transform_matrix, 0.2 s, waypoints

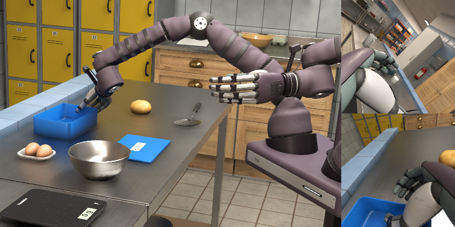R 578 -708 56, 45 -53 -72, -76 -65 0, 41, tips 15 14 139, 21 70 140, 4 70 141, -12 71 136, -27 73 121. L 489 60 333, 65 -75 -11, -76 -64 -9, 114, tips 15 24 137, 21 -109 141, 4 -109 141, -13 -110 136, -28 -111 118. Camera 1284 1218 649, -47 -84 -28, -88 48 5
right matrix: 0.470 -0.756 0.455 0.578 -0.544 -0.654 -0.525 -0.708 0.695 0.000 -0.719 0.056; gripper: 0.041; thumb: 0.015 0.014 0.139; index: 0.021 0.070 0.140; middle: 0.004 0.070 0.141; ring: -0.012 0.071 0.136; little: -0.027 0.073 0.121
left matrix: 0.007 -0.763 0.647 0.489 -0.141 -0.641 -0.754 0.060 0.990 -0.086 -0.112 0.333; gripper: 0.114; thumb: 0.015 0.024 0.137; index: 0.021 -0.109 0.141; middle: 0.004 -0.109 0.141; ring: -0.013 -0.110 0.136; little: -0.028 -0.111 0.118

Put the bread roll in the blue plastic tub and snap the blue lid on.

right matrix: 0.470 -0.756 0.455 0.578 -0.544 -0.654 -0.525 -0.707 0.695 0.000 -0.719 0.056; gripper: 0.035; thumb: 0.015 0.018 0.139; index: 0.021 0.066 0.140; middle: 0.004 0.065 0.141; ring: -0.012 0.066 0.136; little: -0.027 0.068 0.121
left matrix: 0.006 -0.763 0.647 0.489 -0.140 -0.641 -0.754 0.060 0.990 -0.086 -0.110 0.333
